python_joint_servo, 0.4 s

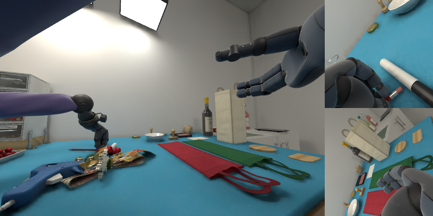R joints 105 34 -75 143 -151 86 6, 503 -19 224, 47 88 -7, 79 -45 -40, 83, tips 17 -11 104, 26 92 107, 7 92 107. L joints 82 72 -63 99 56 -71 50, 615 467 16, -1 1 -100, -93 -36 1, 2, tips 17 -31 106, 26 -48 107, 7 -48 107. Torso joints 159. Camera 270 34 145, 92 37 8, 38 -93 0
right.servo_j([1.837, 0.587, -1.313, 2.490, -2.634, 1.504, 0.108])
right.gripper.move(0.083)
right.move_thumb(0.017, -0.011, 0.104)
right.move_index(0.026, 0.092, 0.107)
right.move_middle(0.007, 0.092, 0.107)
left.servo_j([1.438, 1.250, -1.094, 1.730, 0.973, -1.241, 0.868])
left.gripper.move(0.002)
left.move_thumb(0.017, -0.031, 0.106)
left.move_index(0.026, -0.048, 0.107)
left.move_middle(0.007, -0.048, 0.107)
torso.move(0.159)

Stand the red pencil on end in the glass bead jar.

right.servo_j([1.837, 0.586, -1.313, 2.490, -2.634, 1.505, 0.108])
left.servo_j([1.484, 1.280, -1.048, 1.721, 1.063, -1.262, 0.742])
left.gripper.move(0.033)
left.move_thumb(0.017, -0.016, 0.106)
left.move_index(0.026, -0.065, 0.106)
left.move_middle(0.007, -0.064, 0.106)
